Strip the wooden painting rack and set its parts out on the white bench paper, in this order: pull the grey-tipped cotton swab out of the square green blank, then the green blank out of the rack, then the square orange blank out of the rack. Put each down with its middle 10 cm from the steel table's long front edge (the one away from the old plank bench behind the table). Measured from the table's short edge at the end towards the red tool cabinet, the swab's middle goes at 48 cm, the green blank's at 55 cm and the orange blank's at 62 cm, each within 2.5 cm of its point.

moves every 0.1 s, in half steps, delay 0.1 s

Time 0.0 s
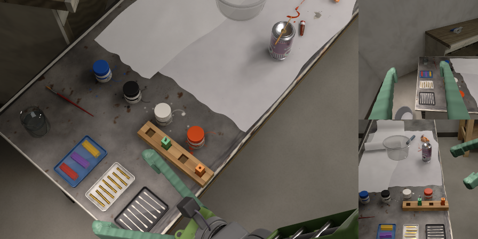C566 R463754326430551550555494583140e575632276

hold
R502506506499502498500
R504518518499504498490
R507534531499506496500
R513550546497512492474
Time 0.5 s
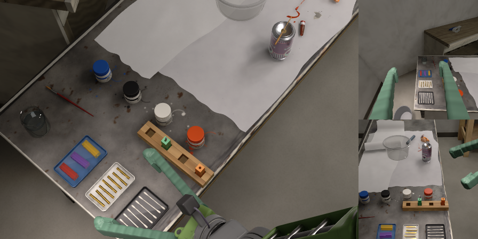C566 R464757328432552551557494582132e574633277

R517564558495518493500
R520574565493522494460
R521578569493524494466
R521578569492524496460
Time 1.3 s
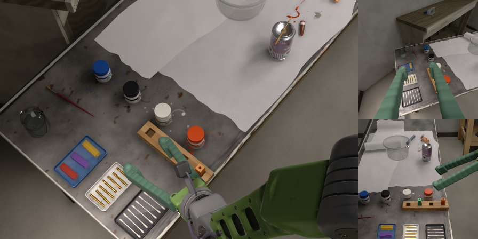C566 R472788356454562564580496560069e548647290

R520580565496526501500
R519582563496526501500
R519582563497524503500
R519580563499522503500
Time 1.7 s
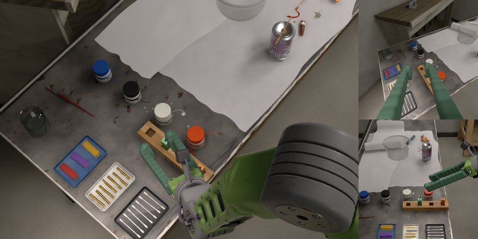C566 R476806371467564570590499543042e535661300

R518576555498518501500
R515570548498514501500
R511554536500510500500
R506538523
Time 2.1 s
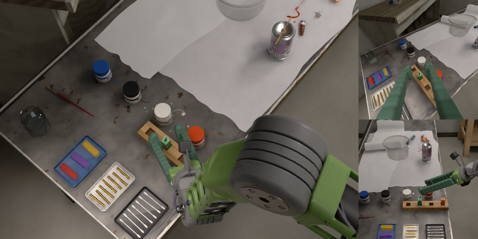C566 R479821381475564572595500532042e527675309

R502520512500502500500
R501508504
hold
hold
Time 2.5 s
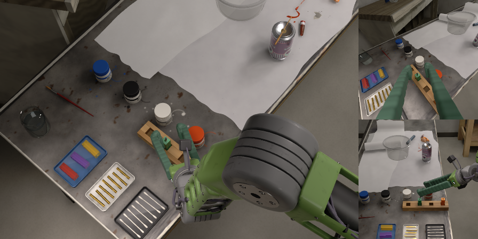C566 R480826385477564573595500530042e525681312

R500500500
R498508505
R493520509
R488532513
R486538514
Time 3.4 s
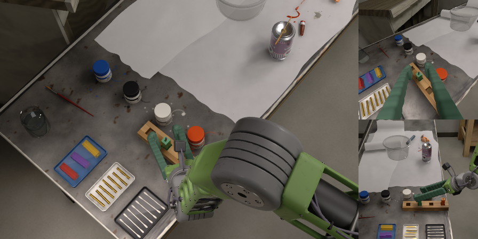C566 R477835388477564573595500530042e521691315

R498512501500500500500
hold
hold
R502498499500500500478
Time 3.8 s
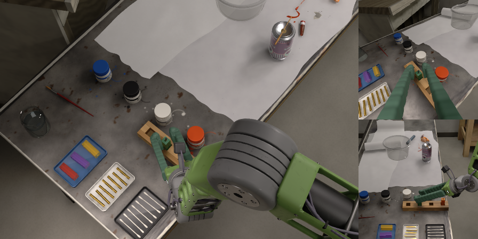C566 R476839388477564573595500530026e520693316

hold
R500500500
hold
hold
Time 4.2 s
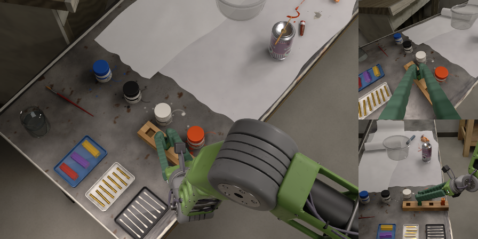C566 R477839388477564573595500530005e520693316

hold
hold
hold
hold
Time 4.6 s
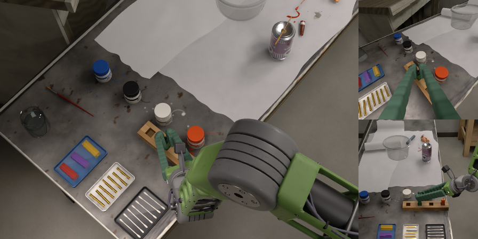C566 R477839388477564573595500530004e520693316

hold
R500484500
R500468500
R500454500
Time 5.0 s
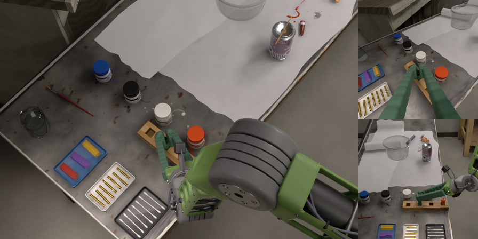C566 R477839388477564573595500530003e520692315

R500446500
R503438501
R508436504499504503500
R529448515493518509500
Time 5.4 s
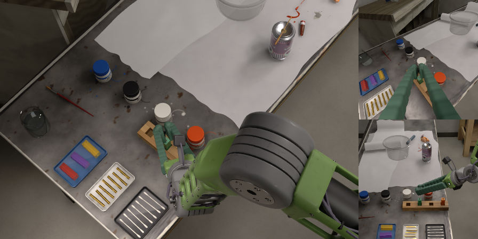C566 R477826388477564573595500531003e525682313

R551462528485532516500
R558482530478540521500
R552500526475544524500
R542510523475546526500
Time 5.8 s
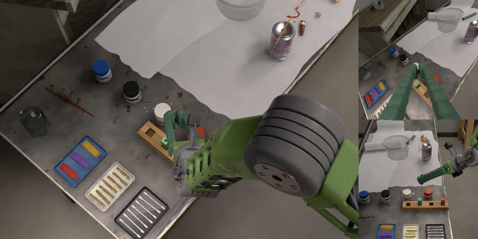C566 R486818393483569570599513510003e533672315

R539512520476546528500
R539512518476546528500
R539512518476544528500
R537514519476544528500
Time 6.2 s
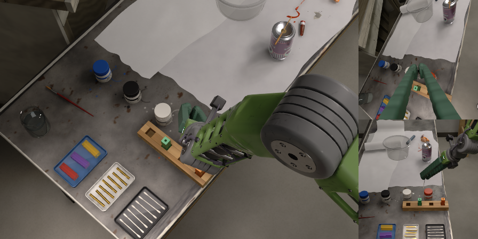C566 R495820397491579561591532473003e539669321

R539512518477546530500
R539512518477546530500
R537512519479546529500
R537512519479546529500
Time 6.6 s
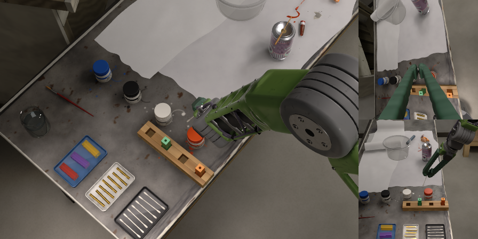C566 R502822401491586551570542442003e546668328

R537512519479546531500
R537512519481546530500
R536514517481546528500
R533518515481546528500
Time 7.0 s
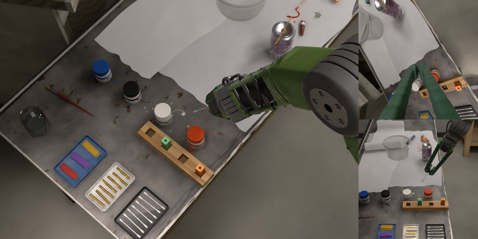C566 R511825406486591540530542414003e554667335

R534520517481548530500
R532522518483548530500
R531524516483546530500
R528528513483548530500
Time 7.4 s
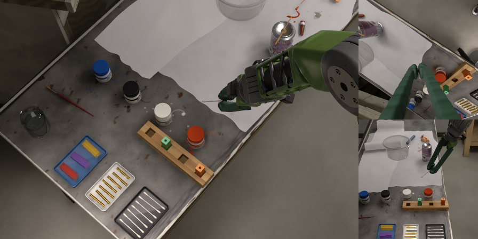C566 R517829409480592534494533406003e561669342

R526532514483548530500
R524542514482546528500
R520552514484544525500
R514560508486534520500
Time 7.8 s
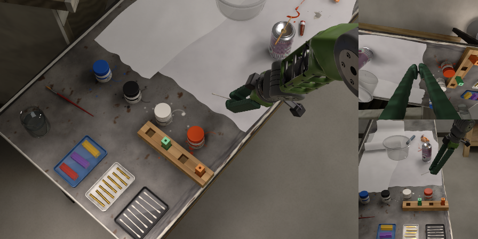C566 R524837412470590530450513414003e567675350

R508560504490522512500
R503548503496512506500
R501534502
R500516500
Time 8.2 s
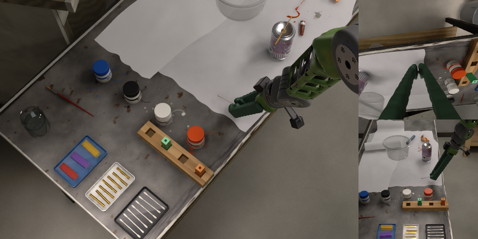C566 R526849413466590529434500424003e568685357

R500506500500500500500
R500500500
hold
R500500500
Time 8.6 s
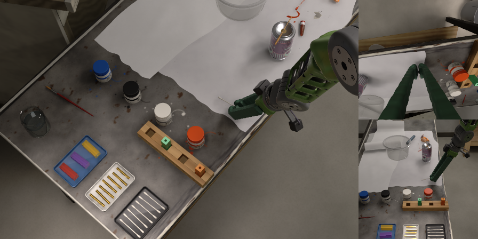C566 R526852413466589529434500425003e568687358

R500508500
R500514500500500500512
R498512501
R500508500
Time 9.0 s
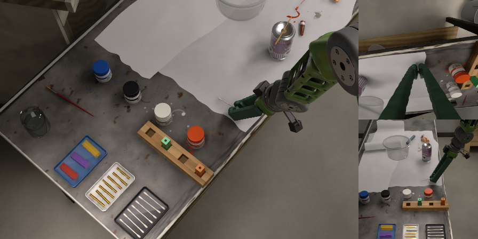C566 R526853413466590529434500425003e567689359

R502506499
R504506499
R503506497
R503504497
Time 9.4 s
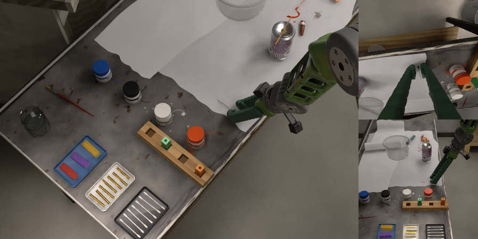C566 R526855413466590529434500425018e567690359

hold
hold
hold
R500486500
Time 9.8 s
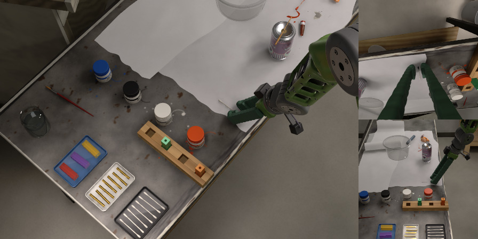C566 R526855413466589529434500425018e567690359

R499468498500500500506
R497444497
R491428493501500502523
R472420482503502509500
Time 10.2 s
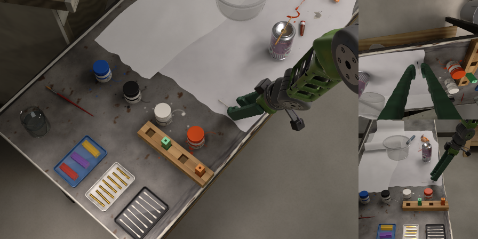C566 R526846413466589530434500425018e568684357

R452422469504502518500
R428446456505504524500
R415472448508506527500
R408490446512506526500
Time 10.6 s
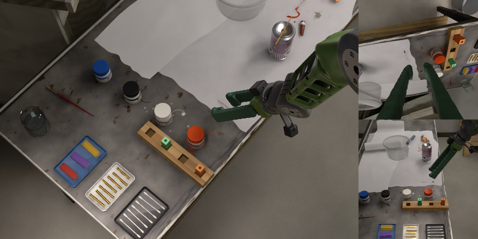C566 R514832405455583534432494427041e567673349

R409496444516504522500
R409502444521500516500
R412510447523500511500
R423516452522498507500
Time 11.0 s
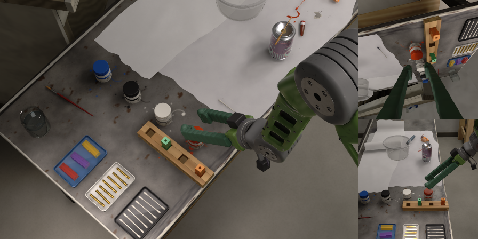C566 R494832393446571546431494427041e552677343

R435518456517494505500
R452518469510494503500
R470516481503496501500
R486508490
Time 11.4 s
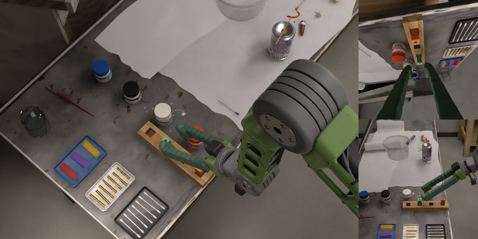C566 R481835385443564551434500425041e537686335

R497502497
hold
hold
R490512508500498500500
R482524515
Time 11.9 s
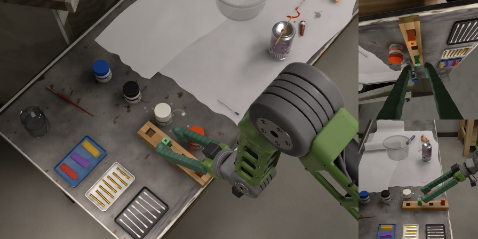C566 R480836384443564550434500425041e536687335

R479536518
R483540517500498500487
R490534512
R496526506
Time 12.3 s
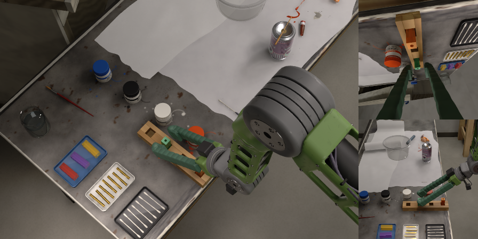C566 R476843387442565550435500424041e534694337

R498514501
R498504501
hold
R502500499500500500472
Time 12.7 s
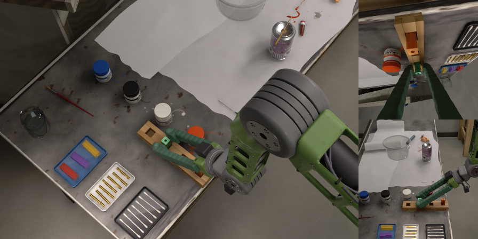C566 R475847388442564550435500424028e533698338

hold
R500500500
hold
hold
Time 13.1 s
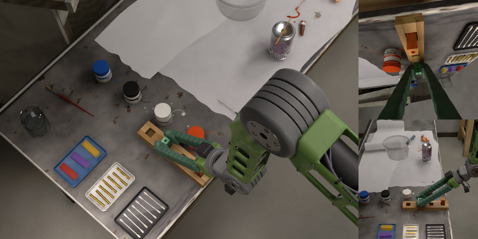C566 R476847388442564550435500424018e533698338

hold
hold
hold
hold
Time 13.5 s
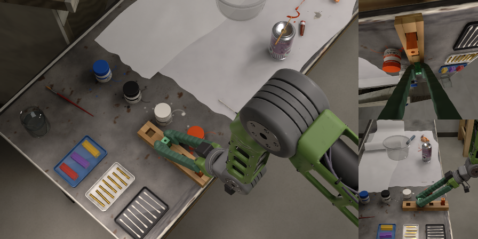C566 R475847388442564550435500424017e533698338

hold
R500486500
R500470500
R503452501
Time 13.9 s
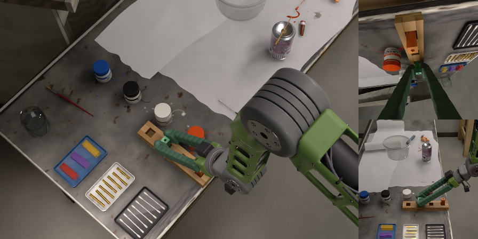C566 R476845388442564550435500424017e534697338

R509444507501502502500
R529440526501504502500
R552444543503506501500
R569462555501506502500
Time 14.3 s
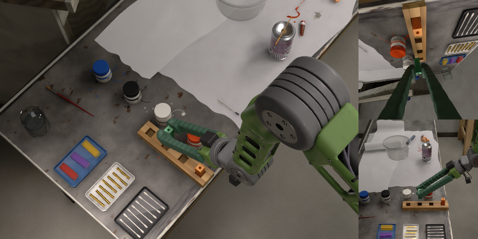C566 R480832392442564551434500425017e539686337

R579484565500508500500
R583498570499508498500
R583500570500508500500
R584502567500508500500
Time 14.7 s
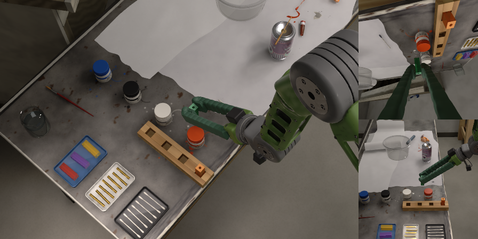C566 R497829406445564554430500429017e552682345

R584504567502506499500
R584504567502506499500
R585508569502508499500
R579522565
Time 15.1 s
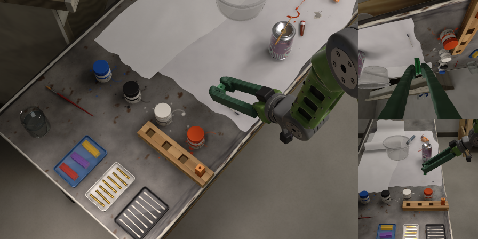C566 R516830421447563557427500432017e566683355

R569538555499506498500
R549548542499506498500
R530552525499504498500
R515544512499504498500
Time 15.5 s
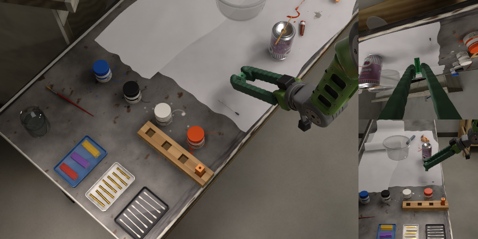C566 R529839431450564558424500435017e577690363

R506532504
R500518500
hold
hold
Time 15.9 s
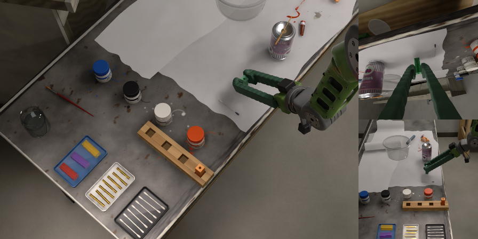C566 R530845432451564559423500436017e577697366

hold
hold
R500508500
R500518500500498500500
R500520500
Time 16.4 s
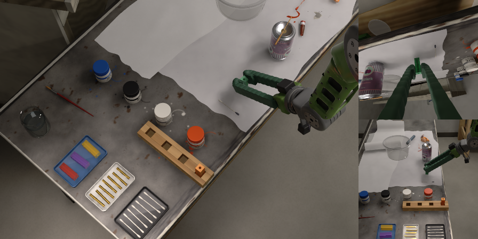C566 R530846432451564559424500435017e577697366

R502516499500500500519
hold
R500502500
hold
hold
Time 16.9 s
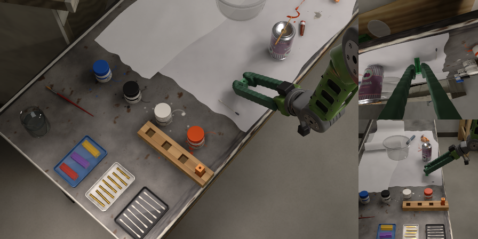C566 R530849432451564558424500435017e577700367

hold
hold
hold
hold
hold
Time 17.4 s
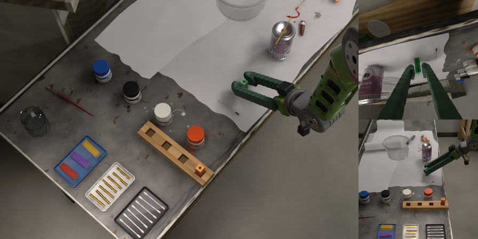C566 R530849432451564558424500435024e576700367

hold
hold
R500484500
R499466498
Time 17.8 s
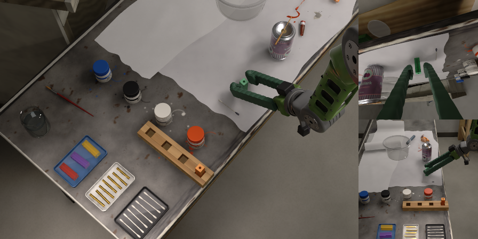C566 R530849432451564558424500435036e576700367

R497442492500500500503
R493430481498498501506
R480438452
R467456423497496503500
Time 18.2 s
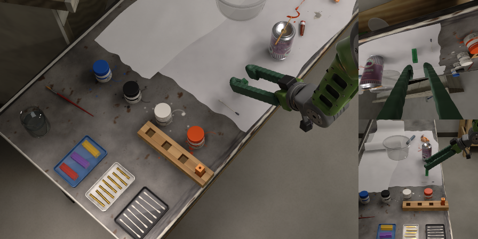C566 R529835429450564558424500435036e577690363

R459478404495498504500
R459492400
R458498398499498503500
R458498398499496503500
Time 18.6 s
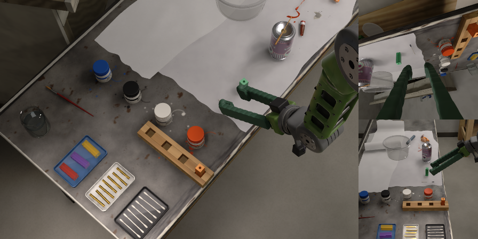C566 R522831411449565556425497434042e569681355

R458500398498496501500
R458502398500494500500
R458506398501492497500
R460510402503490497500
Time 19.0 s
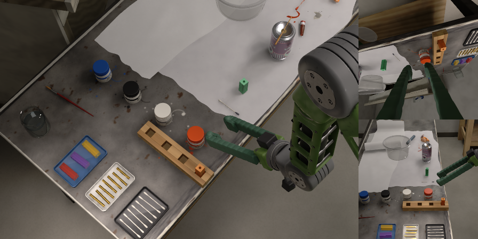C566 R512831386447565554427497432042e555680347

R462516409503488497500
R467520421500488496500
R477520442499490496500
R486516462497492499500
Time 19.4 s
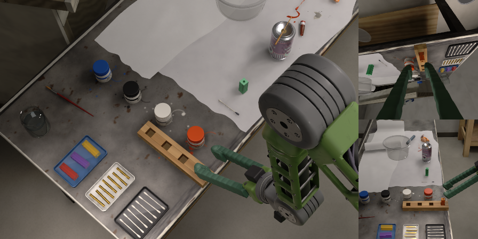C566 R504834367445566551432501426042e540684336

R494508483
hold
hold
hold
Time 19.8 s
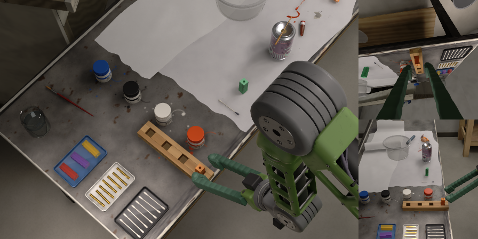C566 R503836364444567549434500425042e537686335

R491512510
R483526517
R480538520
R482540520500500500486
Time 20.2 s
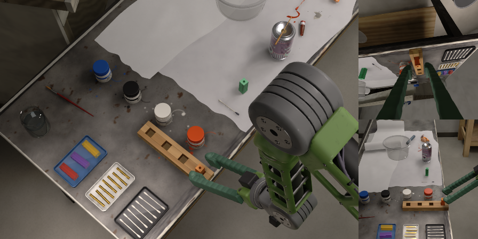C566 R500840366444567549434500425042e536688336

R488534513
R494526507
R498514501
hold
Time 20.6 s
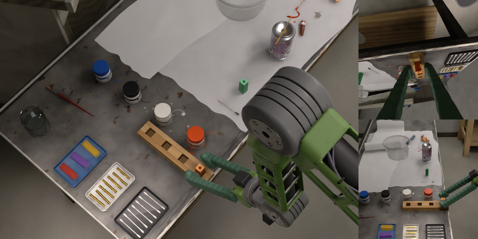C566 R498847369444567549434500425037e534695338

hold
R500500500500500500472
hold
hold
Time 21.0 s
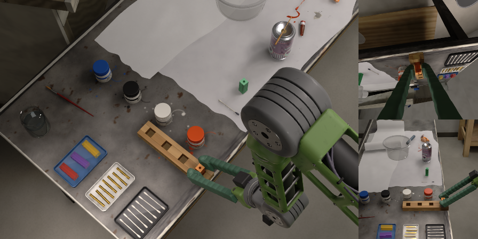C566 R498847369444567549434500425024e534696338

hold
hold
hold
hold
